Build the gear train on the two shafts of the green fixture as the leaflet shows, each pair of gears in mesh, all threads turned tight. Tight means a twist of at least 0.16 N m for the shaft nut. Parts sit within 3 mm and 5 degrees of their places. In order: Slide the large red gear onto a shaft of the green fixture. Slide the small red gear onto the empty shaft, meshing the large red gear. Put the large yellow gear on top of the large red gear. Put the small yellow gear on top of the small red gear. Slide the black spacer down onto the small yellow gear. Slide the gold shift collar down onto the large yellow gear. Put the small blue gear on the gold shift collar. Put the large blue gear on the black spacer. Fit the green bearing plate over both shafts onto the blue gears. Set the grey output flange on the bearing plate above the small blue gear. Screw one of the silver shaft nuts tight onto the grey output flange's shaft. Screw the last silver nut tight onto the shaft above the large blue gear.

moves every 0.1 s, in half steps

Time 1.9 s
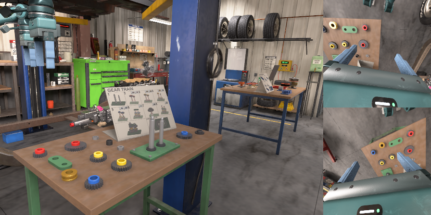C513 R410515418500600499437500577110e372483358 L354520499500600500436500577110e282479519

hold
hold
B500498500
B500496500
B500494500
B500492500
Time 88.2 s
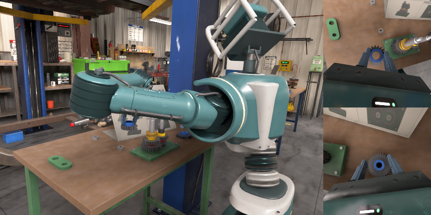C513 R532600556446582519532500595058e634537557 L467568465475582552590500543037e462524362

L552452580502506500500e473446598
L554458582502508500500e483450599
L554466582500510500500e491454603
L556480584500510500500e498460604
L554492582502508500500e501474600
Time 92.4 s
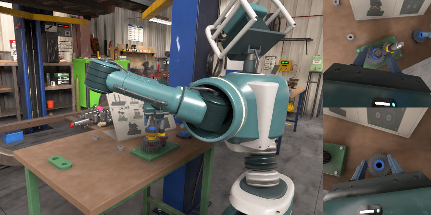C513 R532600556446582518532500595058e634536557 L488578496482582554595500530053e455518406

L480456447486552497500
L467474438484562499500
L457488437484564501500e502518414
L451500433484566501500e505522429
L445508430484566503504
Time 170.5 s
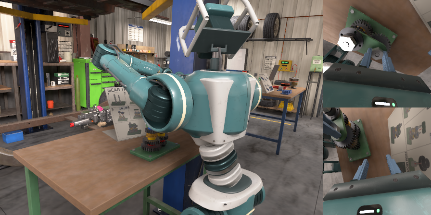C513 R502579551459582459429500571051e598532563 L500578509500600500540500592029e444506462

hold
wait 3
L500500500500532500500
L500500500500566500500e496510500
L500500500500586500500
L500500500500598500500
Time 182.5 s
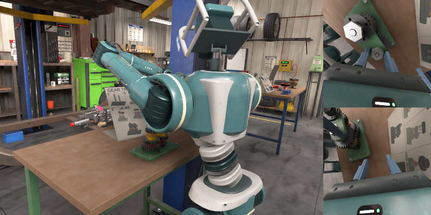C513 R502579551459582459429500571051e598533563 L500579509500600500494500600042e445504462

L500500500500480500479
hold
hold
hold
hold
hold
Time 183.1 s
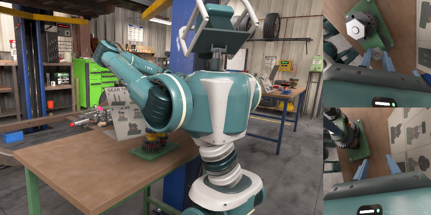C513 R502579551459582459429500571051e598533563 L500579509500600500489500599029e446504462

L500500500500544500500
L500500500500588500500
L500500500500604500500
L500500500500604500500
L500500500500606500500
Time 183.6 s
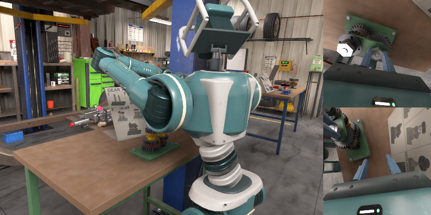C513 R502579551459582459429500571051e598533563 L500579509500600500565500576029e443509463

L500500500500606500500e494518504
L500500500500606500500
L500500500500604500500
L502500500500606500500
L502500500500606500500
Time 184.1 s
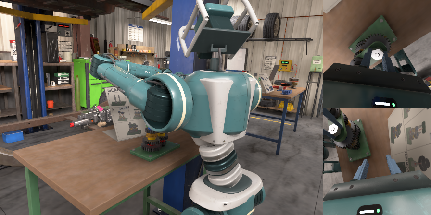C513 R502579551460582459429500571051e598533563 L500579509500600500599500487029e441515464

L502500500500606500500
L502500500500606500500
L502500500500606500500e500512504
L502500500500606500500
L502500500500606500500
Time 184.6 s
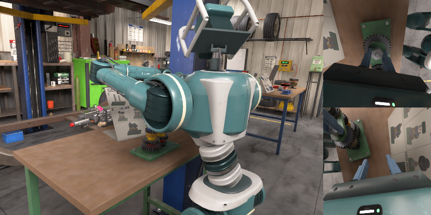C513 R502579551459582459429500571051e598533563 L500579509500600500543500410029e440520464

L502500500500606500500
L504500500500606500500
L504500500500606500500
L504500500500606500500
L504500500500606500500e500506502
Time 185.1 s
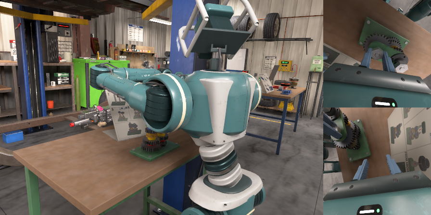C513 R502579551460582459429500571051e598533563 L500579510500600500448500415029e440525465

L504500498500606500500
L502500498500606500500
L502500498500606500500
L502500498500602500500
L502500498500576500500
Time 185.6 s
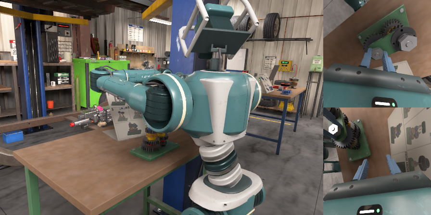C513 R502579551459582459429500571051e598533563 L500579510500600500400500493029e439528466

L502500498500550500500
L502500498500540500500
L502500498500536500500
L502500498500536500500
L502500498500534500500
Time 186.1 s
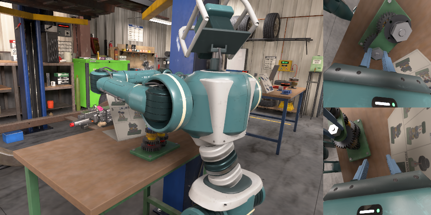C513 R502579551459582459429500571051e598533563 L500579510500600500404500528029e439529466

L502500498500522500500
L502500498500510500500
hold
hold
L502500498500502500515
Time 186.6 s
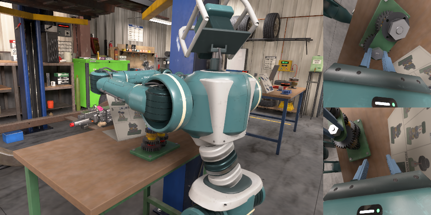C513 R502579551459582459429500571051e598533563 L500579510500600500406500534029e439530466

hold
hold
hold
hold
hold
L500472500
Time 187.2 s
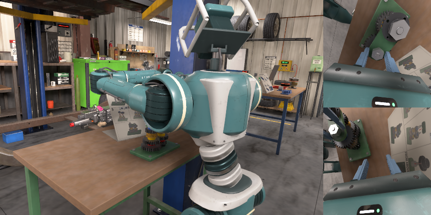C513 R502579551459582459429500571051e598533563 L500578509500600500406500534044e439530466

L500442500
L502416500
L504402496e514440497
L505396490e513434491
L506402477e513424479
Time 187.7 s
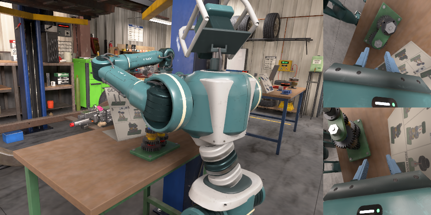C513 R502579551459582459429500571051e598533563 L501554508500600500406500534044e442517465

L509424455e502436470
L507452437e492460467
L504488440
L503514456
L502516478
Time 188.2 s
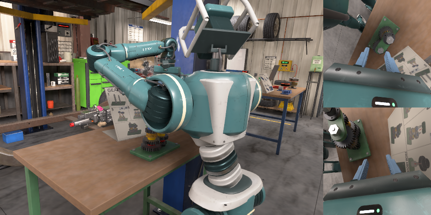C513 R502579551459582459429500571051e598533563 L503547494500600501406500534044e440508458

L499508492
hold
hold
hold
hold
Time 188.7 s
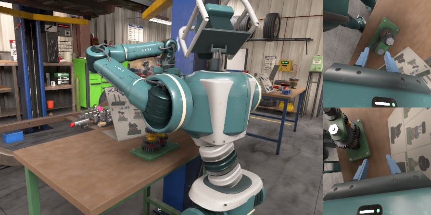C513 R502579551459582459429500571051e598533563 L503548494500600500406500534044e439508457

hold
hold
hold
hold
hold
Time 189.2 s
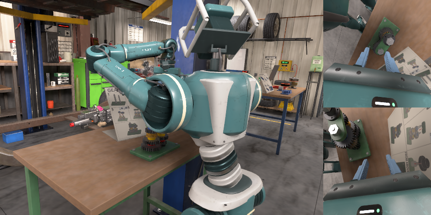C513 R502579551459582459429500571051e598533563 L503548494500600500406500534044e439508457

done
